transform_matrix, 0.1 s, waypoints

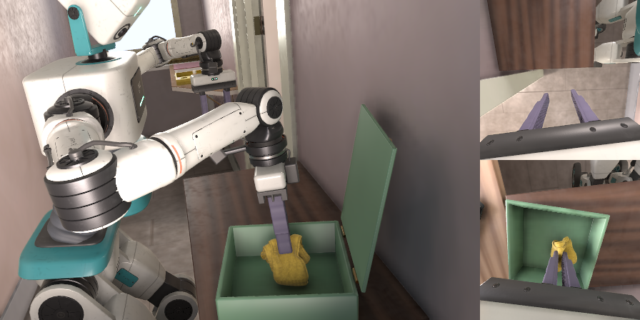R 399 -368 91, 10 -2 -100, 20 98 0, 9. L 333 283 130, 0 -1 -100, -99 -15 0, 56. Base. Camera 278 -1059 532, 8 93 -36, 99 -12 -10
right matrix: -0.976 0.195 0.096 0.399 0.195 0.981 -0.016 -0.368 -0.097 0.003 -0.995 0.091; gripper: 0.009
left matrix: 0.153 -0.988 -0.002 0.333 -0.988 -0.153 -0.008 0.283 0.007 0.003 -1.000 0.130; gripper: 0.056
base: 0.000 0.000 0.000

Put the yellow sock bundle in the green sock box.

right matrix: -0.968 0.228 0.101 0.397 0.227 0.974 -0.017 -0.381 -0.102 0.006 -0.995 0.078; gripper: 0.004
left matrix: 0.151 -0.988 -0.002 0.334 -0.988 -0.151 -0.006 0.282 0.006 0.003 -1.000 0.130
